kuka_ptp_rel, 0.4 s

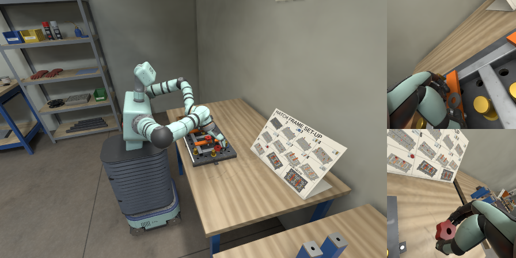R joints 119 104 -100 127 -145 109 -113, 461 -407 122, -1 0 -100, 57 -82 -1, 35, tips 13 14 105, 18 61 105, 4 61 105. L joints 118 19 -92 96 108 -111 162, 482 -77 32, 0 0 -100, -92 -40 0, 24, tips 13 -14 90, 14 -65 91, 5 -36 62. Torso joints 162. Base. Camera 163 -1150 762, 19 82 -54, 97 -25 -5

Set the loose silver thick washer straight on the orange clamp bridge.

R: GRIP(20.1)
R: SET_thumb({thumb_x 1.1, thumb_y -0.8, thumb_z -0.1})
L: PTP_REL {A1 0.06, A2 -0.14, A3 0.02, A4 -0.17, A5 0.08, A6 0.00, A7 -0.03}
L: GRIP(18.1)
L: SET_thumb({thumb_x 0.5, thumb_y -4.3, thumb_z 0.6})
L: SET_index({index_x 0.5, index_y 4.7, index_z 0.6})
